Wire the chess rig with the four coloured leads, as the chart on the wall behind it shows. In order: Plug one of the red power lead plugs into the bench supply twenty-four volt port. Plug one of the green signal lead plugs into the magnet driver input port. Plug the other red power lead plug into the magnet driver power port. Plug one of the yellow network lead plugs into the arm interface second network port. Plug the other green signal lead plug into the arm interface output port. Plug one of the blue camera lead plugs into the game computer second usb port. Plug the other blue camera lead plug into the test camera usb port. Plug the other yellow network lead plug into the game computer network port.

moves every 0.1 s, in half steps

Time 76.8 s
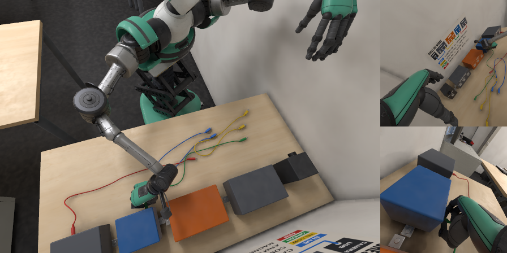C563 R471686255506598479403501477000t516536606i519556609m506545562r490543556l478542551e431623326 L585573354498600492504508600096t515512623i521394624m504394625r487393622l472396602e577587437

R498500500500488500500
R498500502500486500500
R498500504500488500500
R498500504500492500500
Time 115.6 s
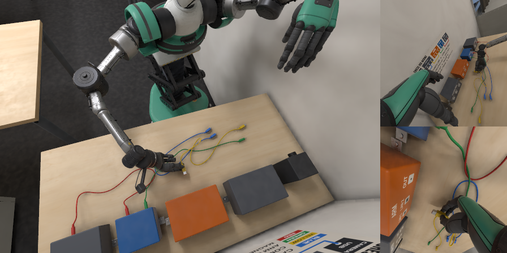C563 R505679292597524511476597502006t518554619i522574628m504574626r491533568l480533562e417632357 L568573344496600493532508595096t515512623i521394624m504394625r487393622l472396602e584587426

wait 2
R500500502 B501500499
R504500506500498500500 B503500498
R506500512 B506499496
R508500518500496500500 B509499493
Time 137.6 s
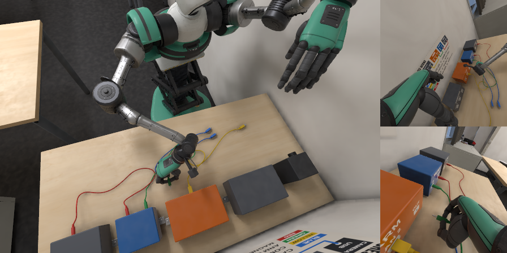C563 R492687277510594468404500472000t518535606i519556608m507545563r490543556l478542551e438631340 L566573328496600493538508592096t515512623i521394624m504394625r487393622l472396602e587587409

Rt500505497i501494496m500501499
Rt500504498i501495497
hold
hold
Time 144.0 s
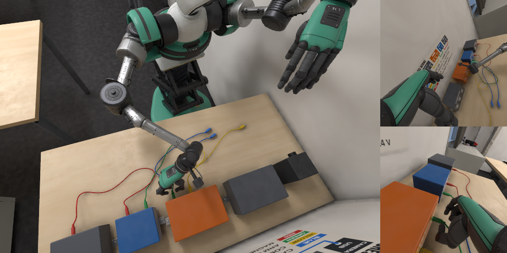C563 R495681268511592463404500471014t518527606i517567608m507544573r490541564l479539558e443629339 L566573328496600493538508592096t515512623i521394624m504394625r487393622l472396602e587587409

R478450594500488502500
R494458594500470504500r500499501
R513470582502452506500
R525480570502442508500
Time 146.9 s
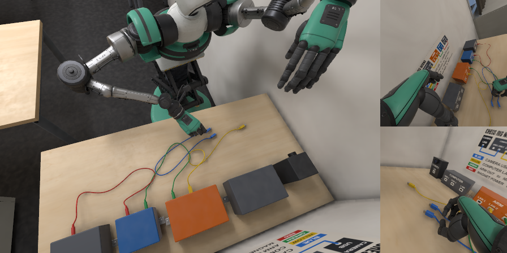C563 R523684337537593506568478430000t518542611i520562611m506544582r490535566l480535560e406627359 L566573328496600493538508592096t515512623i521394624m504394625r487393622l472396602e587587409

Rt503520496m499506510
Rt502513499i500505504m500507510
Rt501506502i500504504m500508510
Rt500502503i500504503m500509509r500500499
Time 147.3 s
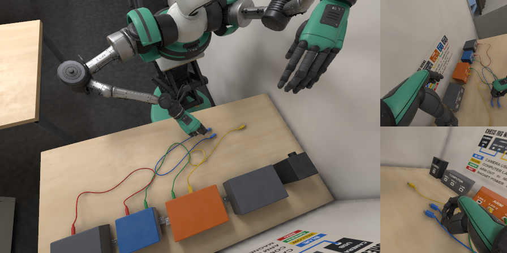C563 R523684337537593506568478430000t520559609i521571616m505550593r491533568l481534562e406627359 L566573328496600493538508592096t515512623i521394624m504394625r487393622l472396602e587587409

Rt499500504i499503503m500510509
Rt499498503i500504503m500511508
Rt499498503i500504503m500512508
Rt500498502i500505502m500512507
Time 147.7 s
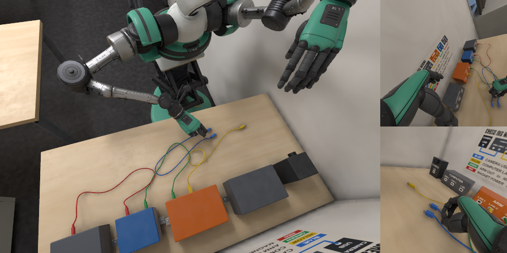C563 R523684337537593506568478430000t519559614i521577621m505564605r491533568l481534562e406627359 L566573328496600493538508592096t515512623i521394624m504394625r487393622l472396602e587587409

Rt500498502i500505502m499511506
Rt499498503i500505502m500492503
Rt499498502i500505502m500499504
Ri500505501m500507505
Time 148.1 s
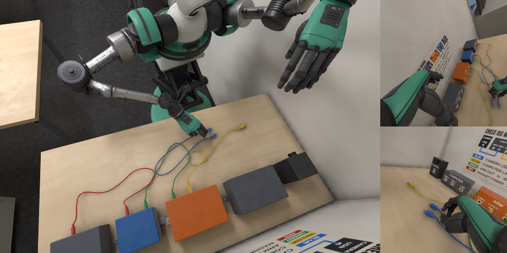C563 R523684337537593506568478430004t519557617i521582623m505568612r491533568l481534562e406627359 L566573328496600493538508592096t515512623i521394624m504394625r487393622l472396602e587587409

Ri500505501m500515505
Ri500505501m500512505
Ri500505501m500507504
Ri500504501m500505504
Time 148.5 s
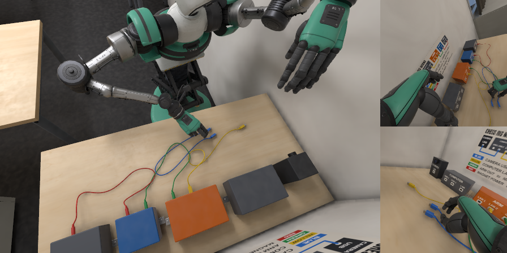C563 R523684337537593506568478430015t518556617i521590625m505582619r491533568l481534562e406627359 L566573328496600493538508592096t515512623i521394624m504394625r487393622l472396602e587587409

Rm500505503
Rm499505503
Rm499505503
Rm500505503
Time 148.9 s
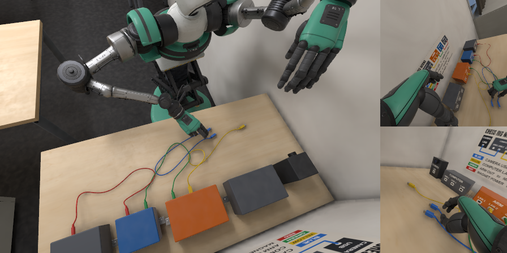C563 R523684337537593506568478430019t518556617i521592626m504588623r491533568l481534562e406627359 L566573328496600493538508592096t515512623i521394624m504394625r487393622l472396602e587587409

Rm500505503
hold
R500500502
R508506508
R516512516e516502484
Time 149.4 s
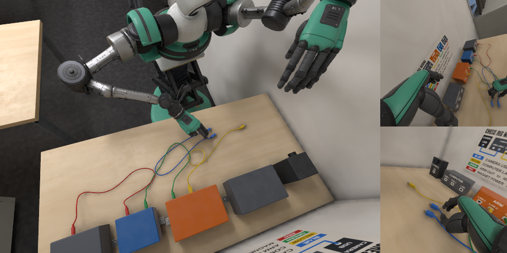C563 R524684338537593506568478430022t518556617i521592626m504593626r491533568l481534562e406627359 L566573328496600493538508592096t515512623i521394624m504394625r487393622l472396602e587587409

R526522526500498500500
R528528528
R520532522
R510528512
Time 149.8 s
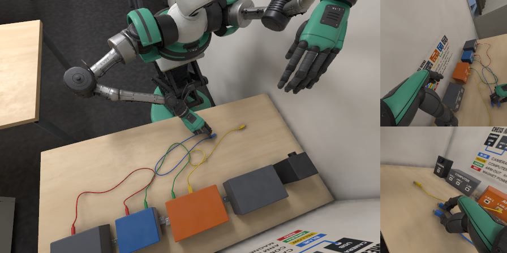C563 R529689343537593507569478431022t518556617i521592626m504593626r491533568l481534562e411629354 L566573328496600493538508592096t515512623i521394624m504394625r487393622l472396602e586587409

R502518504
hold
hold
hold
R500502500
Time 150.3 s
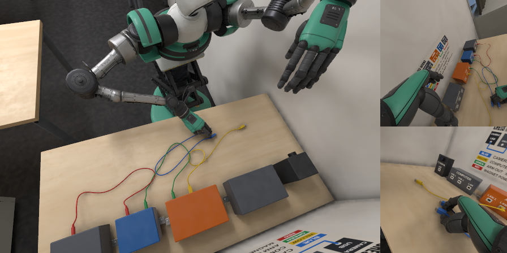C563 R529692343537593507568478431022t518556617i521592626m504593626r491533568l481534562e412630354 L566573328496600493538508592096t515512623i521394624m504394625r487393622l472396602e586587409

R502506498
R506510496
R500498500m500501500
Rm500503500
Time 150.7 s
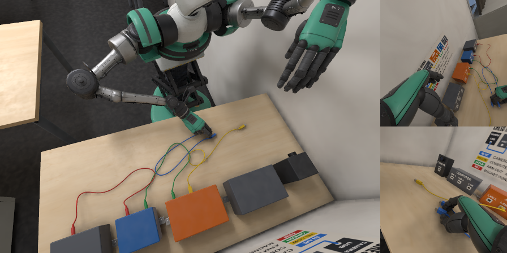C563 R529692343537593506568477431022t518556617i521592626m504593625r491533568l481534562e412631353 L566573328496600493538508592096t515512623i521394624m504394625r487393622l472396602e586587409

R498498502m500503500
Rm500501500
Rm500499500
hold
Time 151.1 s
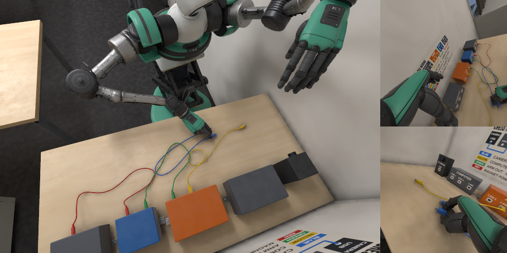C563 R529692343537593507568478431022t518556617i521592626m504594625r491533568l481534562e412631354 L566573328496600493538508592096t515512623i521394624m504394625r487393622l472396602e586587409

hold
R500498500
R500496500
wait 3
Ri500486500
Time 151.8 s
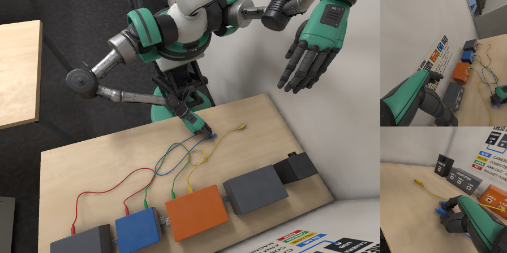C563 R529691343537593507568478431022t518556617i521592626m504594625r491533568l481534562e412630354 L566573328496600493538508592096t515512623i521394624m504394625r487393622l472396602e586587409

Ri501484501
Ri501485501
Ri500488500
Ri500487499
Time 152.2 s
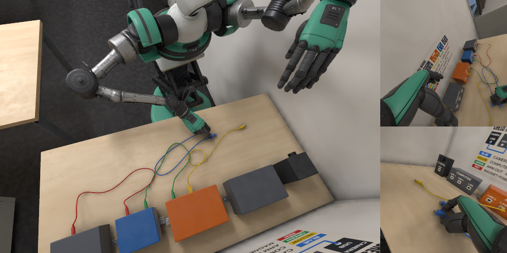C563 R529691343537593507568478431015t518556617i522576627m504594625r491533568l481534562e412630354 L566573328496600493538508592096t515512623i521394624m504394625r487393622l472396602e586587409

Rt501501500i500486499
Rt501502499i499486498
Rt502505497i499485497
Rt503508495
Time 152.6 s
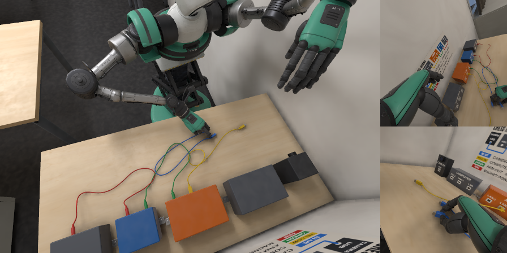C563 R529691343537593506568477431014t518554618i522572627m504594625r491533568l481534562e412630354 L566573328496600493538508592096t515512623i521394624m504394625r487393622l472396602e586587409

Rt503510493
hold
hold
R500488500
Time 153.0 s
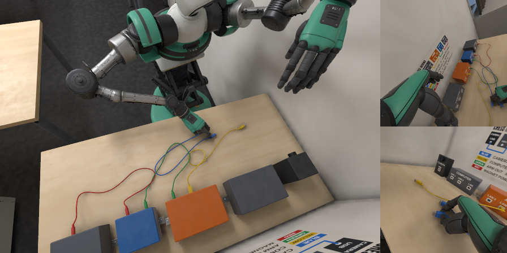C563 R529691343537593507568478431013t519555616i523572627m504594625r491533568l481534562e412630354 L566573328496600493538508592096t515512623i521394624m504394625r487393622l472396602e586587409

R500480500
R500482500
R500492502
hold
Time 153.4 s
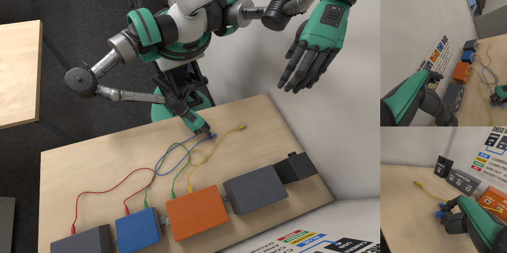C563 R529689343537593507568478431013t518555616i523572627m504594625r491533568l481534562e411630354 L566573328496600493538508592096t515512623i521394624m504394625r487393622l472396602e586587409

hold
Rt500501501m500493500
Rt501502502m500485500
Rt501504501m500486501
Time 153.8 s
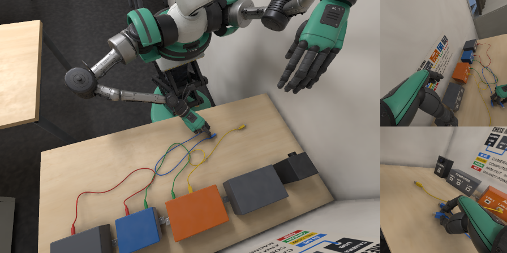C563 R529689343537593507568478431011t517552620i522570627m504584625r491533568l481534562e411630354 L566573328496600493538508592096t515512623i521394624m504394625r487393622l472396602e586587409

Rt503508498m500487501
Rt504513494m500487500
Rt506517490
Rt506516490m500493499
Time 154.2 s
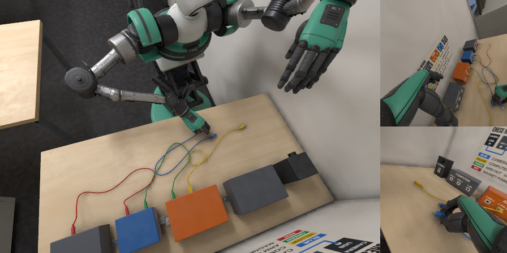C563 R529689343537593507568478431003t519554620i523572627m504572626r491533568l481534562e411630354 L566573328496600493538508592096t515512623i521394624m504394625r487393622l472396602e586587409

Rt505514490m500490498
hold
hold
hold
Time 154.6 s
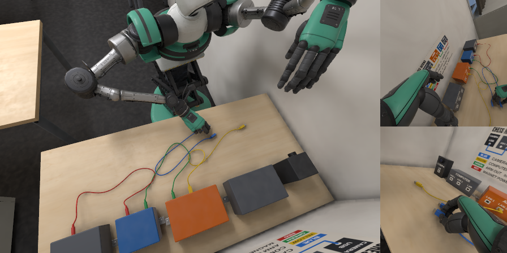C563 R529689343537593507568478431001t522555618i522573627m504568626r491533568l481534562e411630354 L566573328496600493538508592096t515512623i521394624m504394625r487393622l472396602e586587409

hold
R520486500500506500500
R542474503500512500500
R570466501500520500500
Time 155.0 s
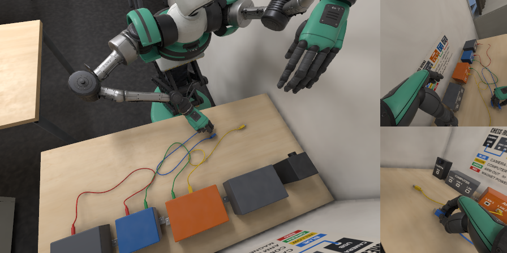C563 R534686343537593505565478427001t522555618i522573627m504568626r491533568l481534562e415630351 L566573328496600493538508592096t515512623i521394624m504394625r487393622l472396602e586587409

R588468499500528500500
R602472498500536500500
R604480496498540500500e651518453
R604484494498542500500
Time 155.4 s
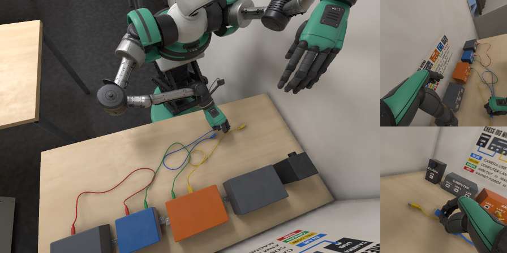C563 R554681342537593496545478413001t522555618i522573627m504568626r491533568l481534562e440634340 L566573328496600493538508592096t515512623i521394624m504394625r487393622l472396602e586587409

R604486492498542500500
R604488488500540500500
R604492482500540500500
R600492476504542498500e638484524
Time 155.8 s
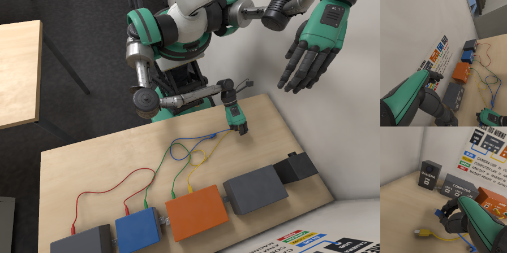C563 R573679339535593487522479405001t522555618i522573627m504568626r491533568l481534562e470637340 L566573328496600493538508592096t515512623i521394624m504394625r487393622l472396602e586587409

R590492472512546498500e623478532
R557488465526546494500
R519488464538544493500
R491490462546540491500
